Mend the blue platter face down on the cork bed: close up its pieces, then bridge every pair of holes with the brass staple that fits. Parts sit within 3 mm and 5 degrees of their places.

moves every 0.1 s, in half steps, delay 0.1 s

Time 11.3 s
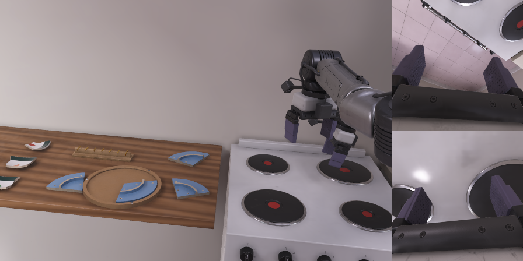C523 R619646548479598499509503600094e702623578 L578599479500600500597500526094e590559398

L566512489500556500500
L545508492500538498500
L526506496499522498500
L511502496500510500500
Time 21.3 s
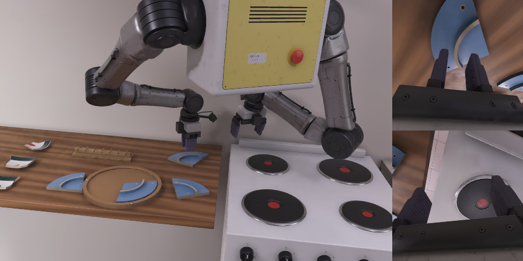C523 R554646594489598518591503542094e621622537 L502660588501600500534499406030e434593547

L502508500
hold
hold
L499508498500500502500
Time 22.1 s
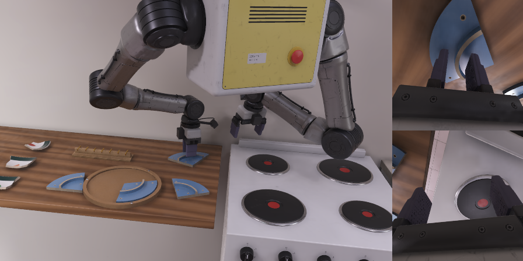C523 R554646594489598518591503542094e621622537 L503666588500600500532500405030e436595547

L500514500500498500470
hold
L500502500500500500500
hold
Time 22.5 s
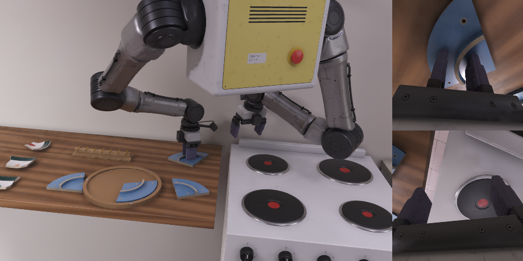C523 R554646594489598518591503542094e621622537 L503669588500600500533500405030e437596547

hold
hold
hold
hold
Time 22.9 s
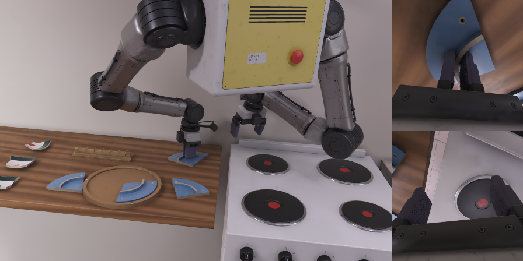C523 R554646594489598518591503542094e621622537 L503669588500600500532500405012e437596547

L500498502
L500488500
L500476500
L495454495500496500500
L487438487500488500500e469476499
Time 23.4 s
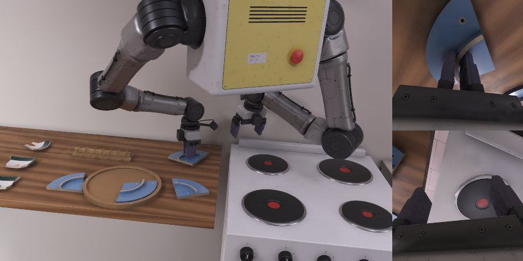C523 R554646594489598518591503542094e621622537 L503667588500600500532500405012e436595547

L462442462500466500500e447480471
L437460436500446500500
L418478413498430500500
L413484408498422500500
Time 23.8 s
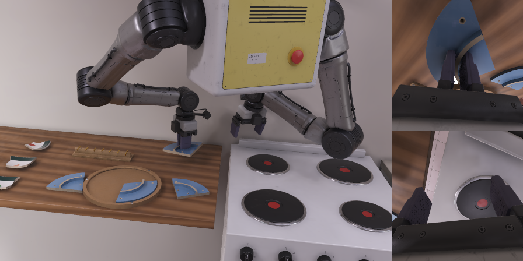C523 R554646595489598518591503542094e621622537 L496656580500600501552500415012e426592540

L411490407498420500500
L409494405500420500500
L410498403500420502500
L409498405500420502500e447462375
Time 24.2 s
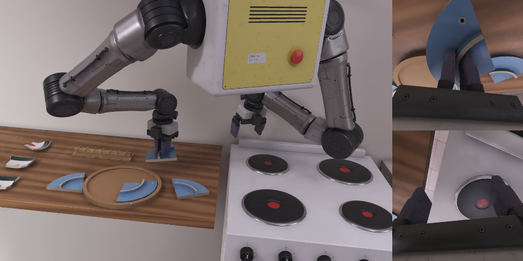C523 R554646594489598518591503542094e621622537 L477654561501600500590500457012e411591515

L411502407500420500500e452448378
L409504407500420500500
L411506405498422500500
L414510410498424500500
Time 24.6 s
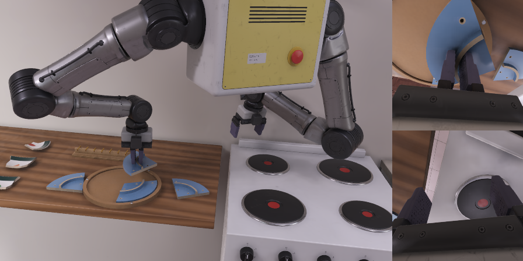C523 R554646594489598518591503542094e621622537 L458654541500600500599500513012e401581489

L422512420500432500500
L433516433500442500500
L454520452500458500500
L470522470500474500500
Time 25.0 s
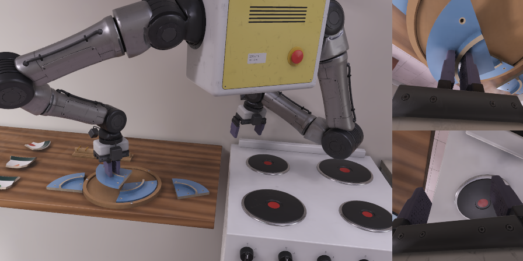C523 R554646594489598518591503542094e621622537 L442657524500600500581500559012e398567471

L487520485500488500500
L496514493
L502508500
hold
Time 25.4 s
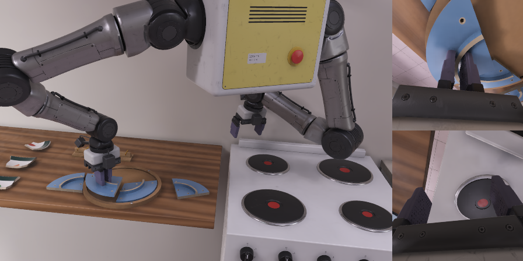C523 R554646594489598518591503542094e621622537 L438661520500600500573500569012e398566468

hold
L498498500
hold
hold
L500504502
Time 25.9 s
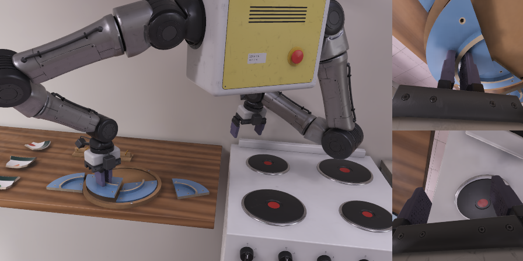C523 R554646594489598518591503542094e621622537 L438661520500600500573500568012e398566468

L501512502
L503516503
L503516503
L501514502500498500500
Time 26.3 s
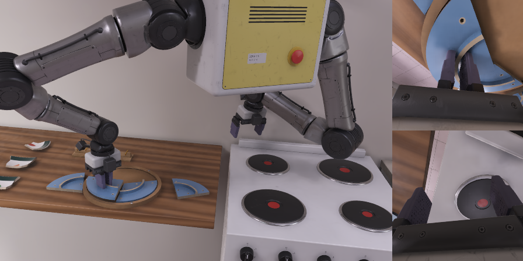C523 R554646594489598518591503542094e621622537 L438664520500600500573500568012e398568469

L501512502
L501510502
L502506500
L500502500
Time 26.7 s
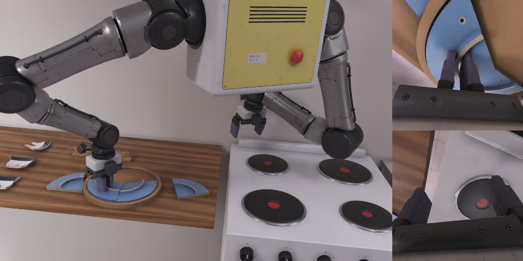C523 R554646594489598518591503542094e621622537 L439667521500600500572500569012e399570470

hold
hold
L500500500500500500510
hold
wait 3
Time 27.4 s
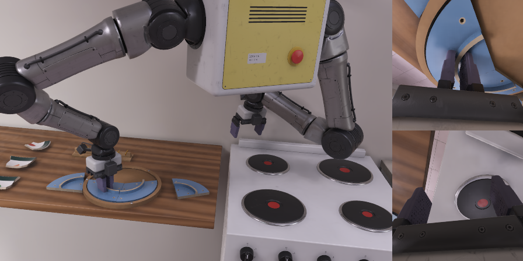C523 R554646594489598518591503542094e621622537 L439667521500600500572500569013e399571470

hold
L500492500500500500508
L500478500
L520464503500498500500
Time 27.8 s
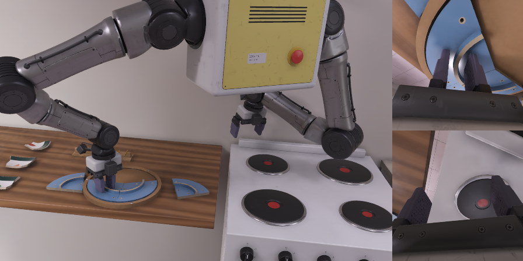C523 R554646594489598518591503542094e621622537 L439666521500600500572500569030e399570469

L555456509500494500500e501508513
L595460514500490500500
L621472520500488500500
L633484519500486500500
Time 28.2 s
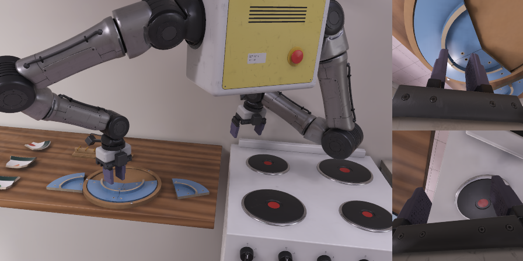C523 R554646594489598518591503542094e621622537 L449658522500600500570500572030e399572471

L637492522500486500500
L635498521500486500500e571610556
L637502522500486500500e585610559
L629508520500488500500e595600551
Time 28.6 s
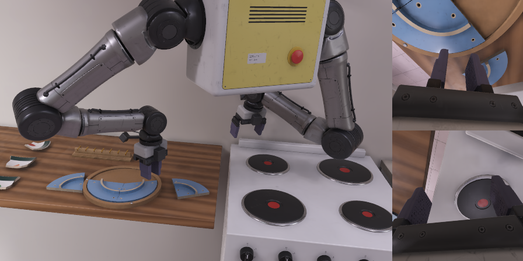C523 R554646594489598518591503542094e621622537 L477656527500600500562500578030e411594481

L620514515500488500500e597586541
L594518512500490500500e581562531
L560520508500494500500
L528516504
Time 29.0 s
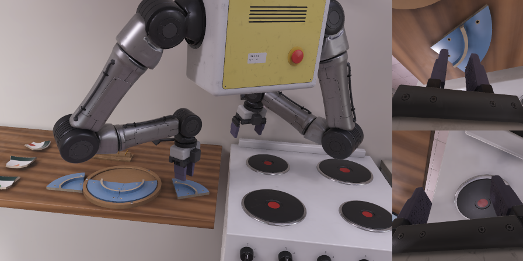C523 R554646594489598518591503542094e621622537 L501659530500600500555500583030e430612490

hold
L500502500500500498500
hold
hold
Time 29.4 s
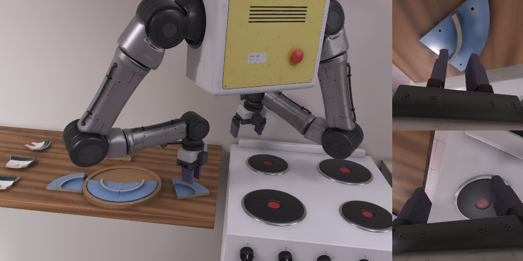C523 R554646594489598518591503542094e621622537 L505661531500600500554500584030e434614491

L495506505
L488516507
L486528507
L491538504500498500500
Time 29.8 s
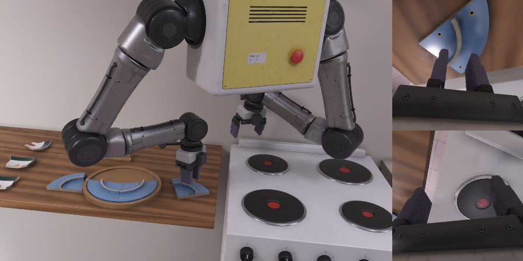C523 R554646594489598518591503542094e621622537 L504662531500600500554500584030e433614491

L498532501
L500520502500500500470
L500508502
hold
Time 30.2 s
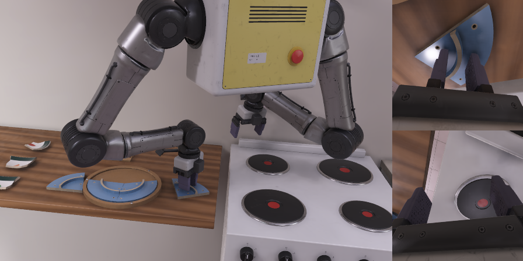C523 R554646594489598518591503542094e621622537 L503668532500600500554500584030e433614490

hold
hold
L500500500
hold
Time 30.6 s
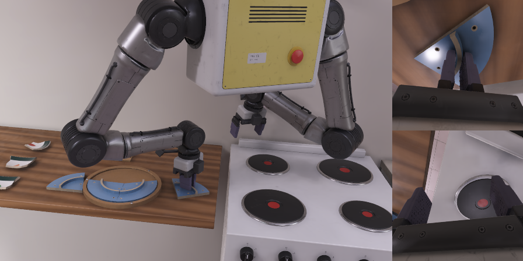C523 R554646594489598518591503542094e621622537 L502669532500600500554500584012e433614490

hold
L500498500
L500488500
L500474500
L491450504e485492511
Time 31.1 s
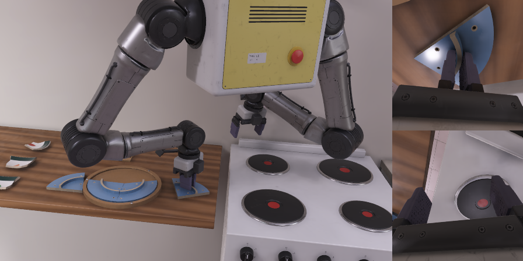C523 R554646594489598518591503542094e621622537 L502668532500600500554500584011e433614490

L475432509e470482514
L440438521500504500500
L405458529500506500500
L383478536500506500500
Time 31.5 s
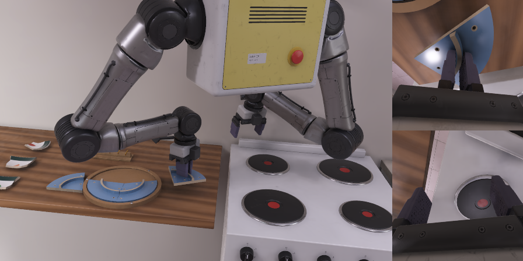C523 R554646594489598518591503542094e621623537 L497657534500600500555500584011e427610491

L380492538500506500500
L387506537500506500500
L396516533e451442491
L420524525500504500500
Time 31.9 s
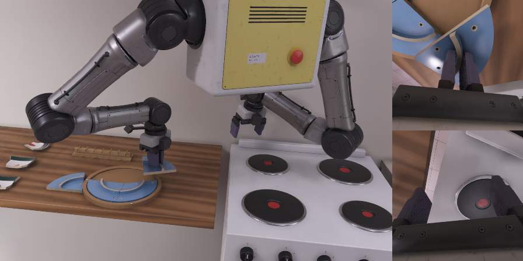C523 R554646594489598518591503542094e621623537 L473654542500600500559500581011e412596488

L447528516
L478526507
L493520503
hold
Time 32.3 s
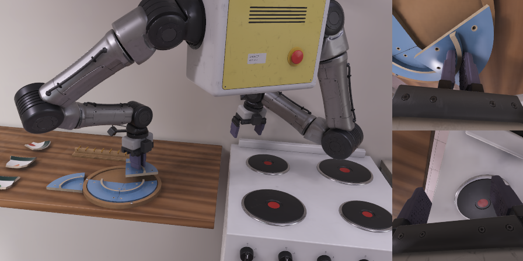C523 R554646594489598518591503542094e621623537 L461660545501600500560500580011e408590487

hold
hold
L500506498
L499512498
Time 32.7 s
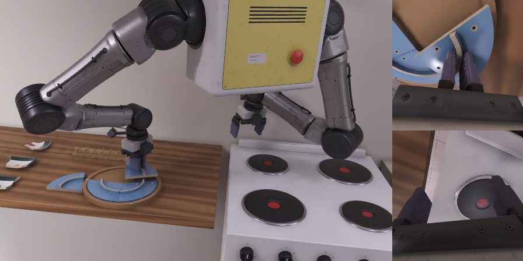C523 R554646594489598518591503542094e621623537 L461661545500600500560500580011e408591487

L499516498
L497516497
L499516498
L499512498
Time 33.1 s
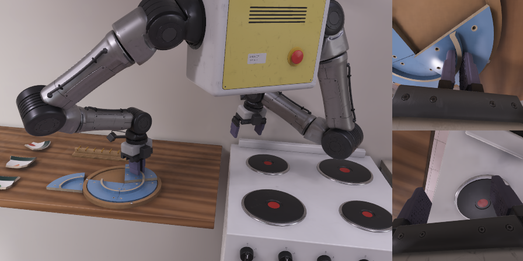C523 R554646594489598518591503542094e621623537 L460665545500600500560500580011e409592487

L500508500
L500506500
hold
hold
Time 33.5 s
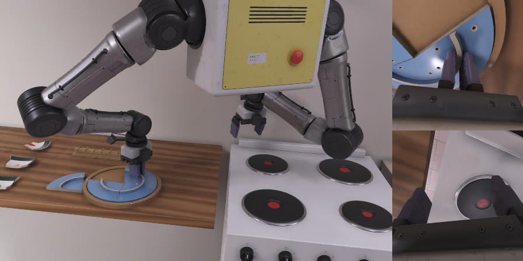C523 R554646594489598518591503542094e621623537 L460667545500600500560500580011e409593487

hold
L498500500500500500511
hold
hold
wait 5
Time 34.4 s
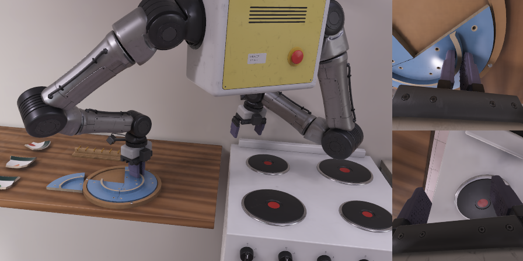C523 R554646594489598518591503542094e621623537 L460667545500600500560500580017e409593487

hold
hold
L502492500500500500508
L500480500
L488466497500510500500
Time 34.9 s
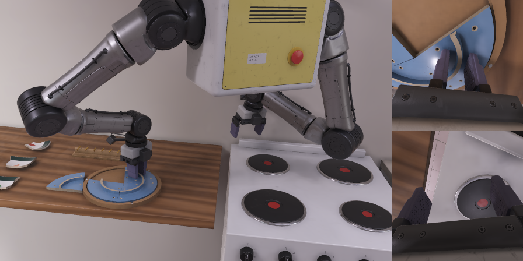C523 R554646594489598518591503542094e621623537 L460666545500600500560500580030e409592487

L467460492500530500500
L440464486500552500500
L419472479500570500500
L407480474500580500500
